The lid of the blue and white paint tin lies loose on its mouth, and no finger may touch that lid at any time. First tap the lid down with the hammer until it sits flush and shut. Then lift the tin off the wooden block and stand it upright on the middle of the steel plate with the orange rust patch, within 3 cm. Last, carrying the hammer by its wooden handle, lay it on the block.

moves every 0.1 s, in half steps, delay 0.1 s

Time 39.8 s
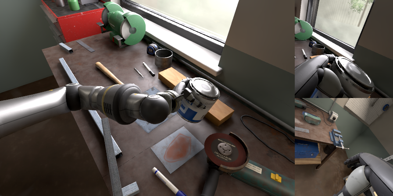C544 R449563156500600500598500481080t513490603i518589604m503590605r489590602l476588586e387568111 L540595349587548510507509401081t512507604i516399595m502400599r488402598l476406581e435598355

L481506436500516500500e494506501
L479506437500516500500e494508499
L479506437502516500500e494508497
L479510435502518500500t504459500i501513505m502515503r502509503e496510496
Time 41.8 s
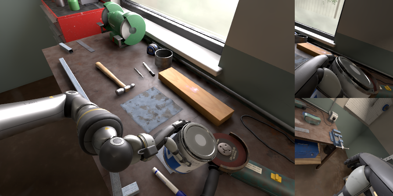C544 R448563156500600500598500481080t513490603i518589604m503590605r489590602l476588586e387568111 L527602309586548479472510405081t511507603i516399595m502399598r488401597l476406581e432605352

L514508522500494502500
L515508524
L516510522500496500500t506456499
L516510520500494502500
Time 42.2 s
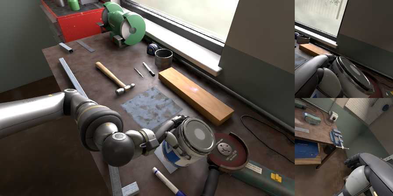C544 R448563156500600500598500481080t513490603i518589604m503590605r489590602l476588586e387568111 L527602314586548482475510404081t510507603i516398595m502399598r488400597l476406581e431604353

L516508518500496502500e504496500
L516508516500498500500t508458499i500517507r501509503e504494502
L516508516500496500500e502498500
L517508512e504500496
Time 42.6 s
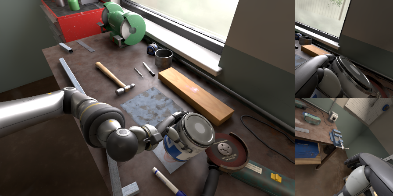C544 R448563156500600500598500481080t513490603i518589604m503590605r489590602l476588586e387568111 L529602318587548486479510403081t511506604i516398595m501398598r488400597l476406581e431602355

L515508508
Lr501507503
hold
hold
